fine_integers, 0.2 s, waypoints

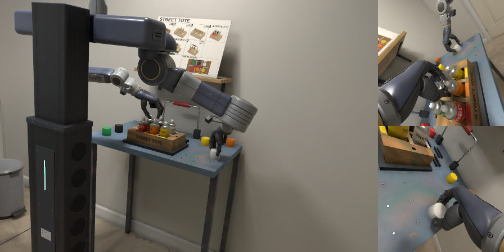R 466 -322 36, 0 0 -100, 76 65 0, 41, tips 15 16 124, 24 72 126, 6 73 125, -10 40 66, -22 39 60. L 405 -14 152, 29 -14 -95, -40 88 -26, 24, tips 16 -28 124, 24 -67 125, 6 -67 125, -10 -41 62, -22 -40 55. Base. Camera -727 -706 460, 88 39 -25, 43 -90 11
46599,-32171,3589,-13118,-28502,-31,4070,1502,1637,12443,2380,7153,12567,637,7260,12526,-988,4002,6597,-2171,3871,5978,40510,-1411,15156,-6482,27963,-3051,2430,1552,-2800,12399,2384,-6709,12546,634,-6750,12545,-993,-4085,6221,-2197,-4050,5504,0,0,0

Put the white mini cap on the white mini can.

46608,-31917,4692,-13119,-28501,-31,2218,1702,4237,11843,2280,6253,12266,537,6060,12126,-987,4002,6297,-2071,3971,5778,40342,1023,16485,-7173,28099,-2713,4200,1551,-1500,12399,2384,-7909,12546,634,-7850,12545,-993,-4085,6421,-2097,-3950,5904,10,3,0
